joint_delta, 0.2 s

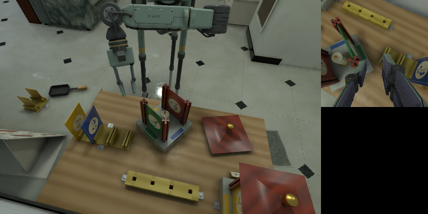R joints -28 113 74 115 93 99 -96, 679 -213 255, 51 9 -86, 15 -99 -1, 28. Torso joints 619. Base. Camera 1129 -158 724, -60 9 -79, 13 99 2

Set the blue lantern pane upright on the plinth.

R565496520468521465557500 B500500500
